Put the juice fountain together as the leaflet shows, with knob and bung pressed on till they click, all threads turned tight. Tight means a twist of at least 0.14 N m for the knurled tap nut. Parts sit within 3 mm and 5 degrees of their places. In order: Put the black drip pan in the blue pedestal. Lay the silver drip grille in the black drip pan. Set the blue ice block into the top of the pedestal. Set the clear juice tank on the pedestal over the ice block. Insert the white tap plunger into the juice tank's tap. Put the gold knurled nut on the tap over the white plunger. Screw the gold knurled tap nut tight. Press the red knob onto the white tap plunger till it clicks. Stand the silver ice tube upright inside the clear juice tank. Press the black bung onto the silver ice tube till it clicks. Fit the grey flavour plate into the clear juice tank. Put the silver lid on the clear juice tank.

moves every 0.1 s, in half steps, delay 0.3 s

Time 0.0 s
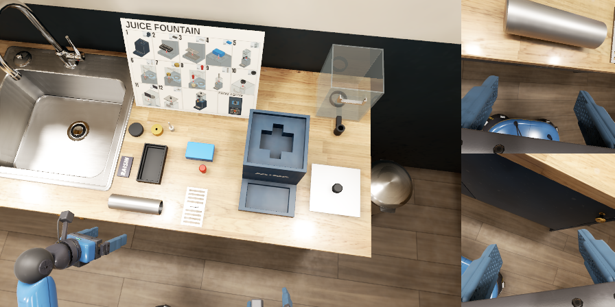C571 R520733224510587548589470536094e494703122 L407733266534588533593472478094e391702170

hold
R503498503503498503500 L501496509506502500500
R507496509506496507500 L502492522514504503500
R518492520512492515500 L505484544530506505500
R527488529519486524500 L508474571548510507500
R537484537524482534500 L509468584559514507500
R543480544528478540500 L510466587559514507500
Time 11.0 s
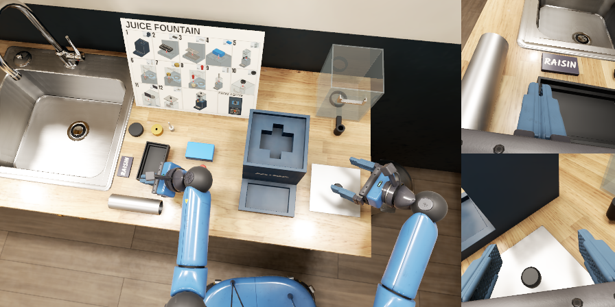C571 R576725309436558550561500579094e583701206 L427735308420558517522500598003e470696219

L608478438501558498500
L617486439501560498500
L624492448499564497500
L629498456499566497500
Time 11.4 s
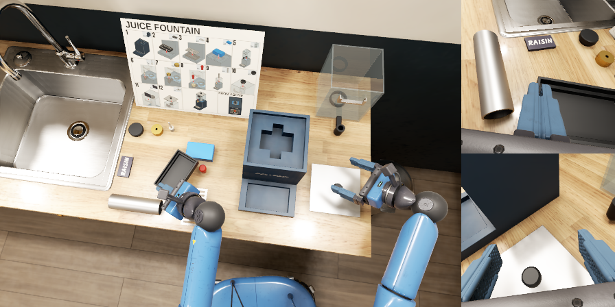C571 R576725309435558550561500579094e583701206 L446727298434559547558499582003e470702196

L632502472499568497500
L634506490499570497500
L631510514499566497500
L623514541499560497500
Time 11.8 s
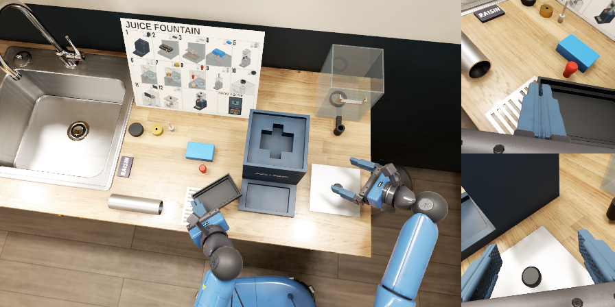C571 R576725309436558550561500579094e583701206 L473725287464560572589498546003e464703174

L602520553499550497500
L573526551499536497500
L544526538499522497500
L519522518498510499500
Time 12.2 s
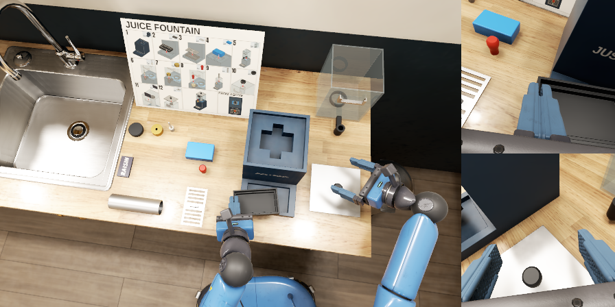C571 R576725309436558550561500579094e583701206 L502728294504561579600498497003e464703176

L505516504
hold
hold
hold
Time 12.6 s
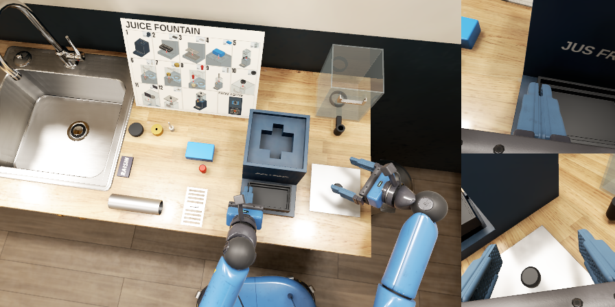C571 R576725309436558550561500579094e583701206 L508733299512562578599497487003e466703181

hold
L502502501501500498500
L501504503503500497500
L499506502
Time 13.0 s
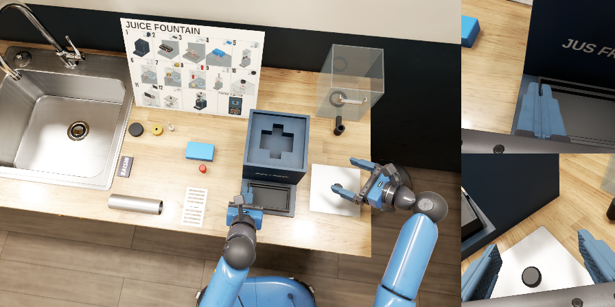C571 R576725309436558550561500579094e583701206 L508733299512562578599497487003e466703181

L498506499503500499500
L498508499
L497506503
L495502507
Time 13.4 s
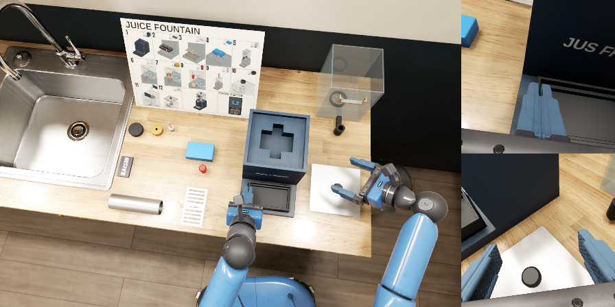C571 R576725309436558550561500579094e583701206 L508734299513560579599496487003e466703181

L496502505506500502500
L499504502511500504500
L500506500509500503500
L502510501
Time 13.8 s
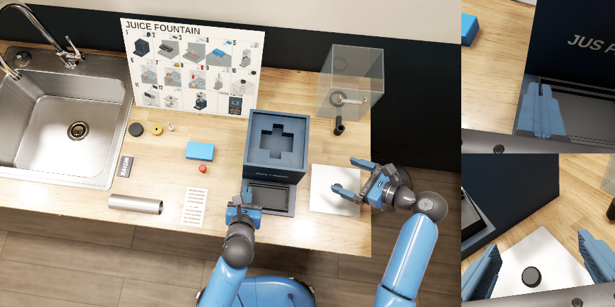C571 R576725308436558550561500579094e583701206 L507735299513559580599497486003e466703180

L502512501
L503508499
hold
L500502500
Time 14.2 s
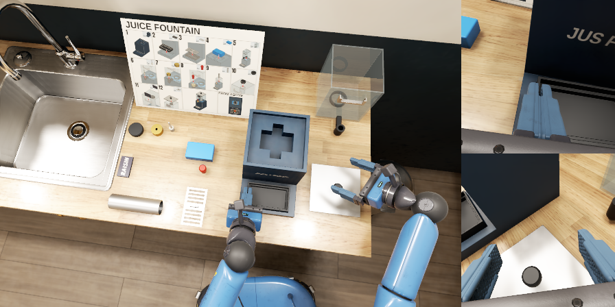C571 R576725309436558550561500579094e583701206 L507737299512556582599499486003e465703179

L500502500
hold
L500502500500500500519
hold
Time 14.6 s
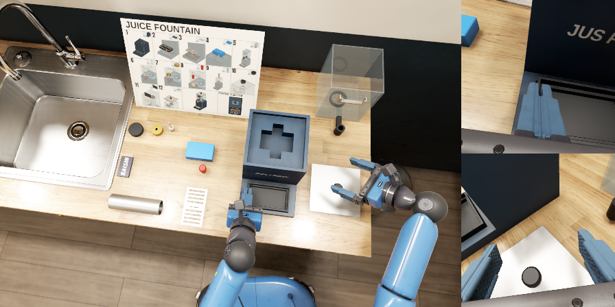C571 R576725309436558550561500579094e583701206 L508737299512556582599499486003e465703179

hold
hold
hold
hold
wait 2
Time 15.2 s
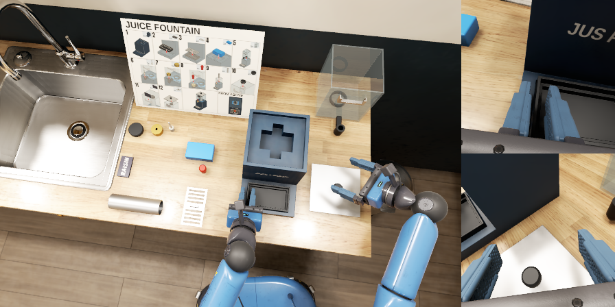C571 R576725309436558550561500579094e583701206 L508738299512556582599499486022e465703179

L500492500500500500508
L498480499500496500500
L490468498500486500500
L477462498498470499500
L459464495496446500500
L441474491494426500500
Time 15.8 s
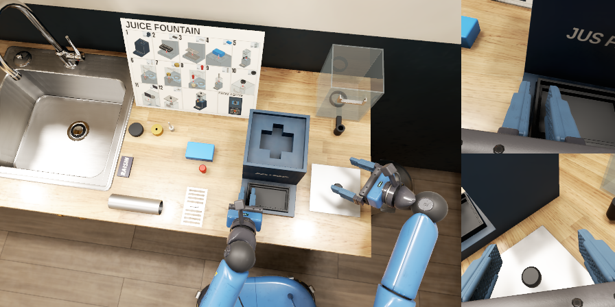C571 R576725309436558550561500579094e583701206 L507735299510556582599499489022e465703180

L426490486494414498500
L418504480494406498500
L414514474494404498500
L414520472494404498500
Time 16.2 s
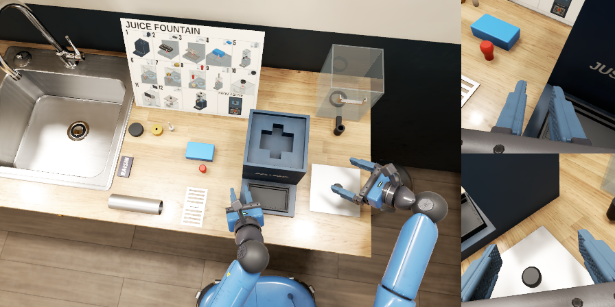C571 R576725309436558550561500579094e583701206 L499729298481559579597499525030e468703184

L421520471495410496500
L433516473495420496500
L452510480497440497500
L471506487499462497500
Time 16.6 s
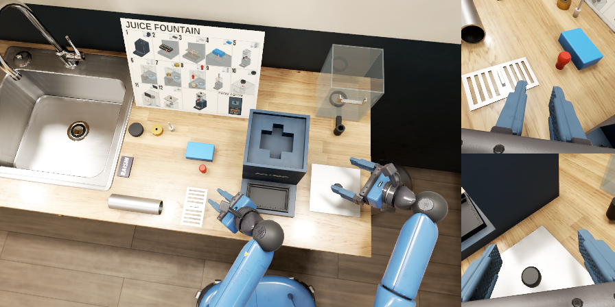C571 R576725309436558550561500579094e583701206 L481731293436562546558499582030e476702198

L488502493498482499500
hold
hold
hold
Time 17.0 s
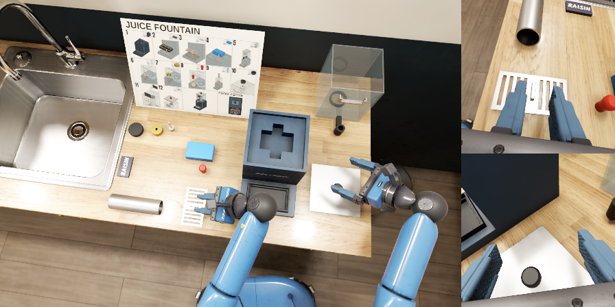C571 R576725309436558550561500579094e583701206 L469734288424564511514499599030e480699210

L491508501
L484516503
L475524504
L471530504
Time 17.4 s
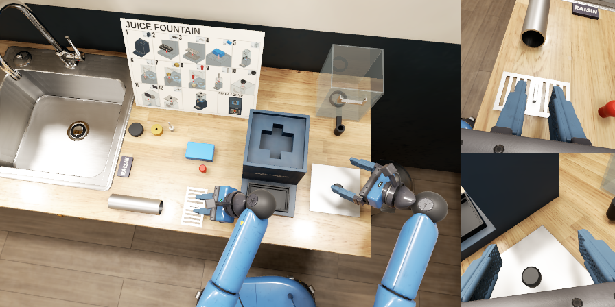C571 R576725309436558550561500579094e583701206 L470733288424564510513500599030e480699210

L478532502
L487530501
L494524500
L496516499
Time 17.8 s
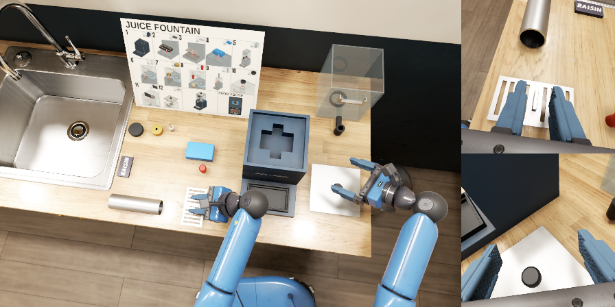C571 R576725309436558550561500579094e583701206 L464739289424564510513500599030e478699209

hold
hold
L500500500
hold
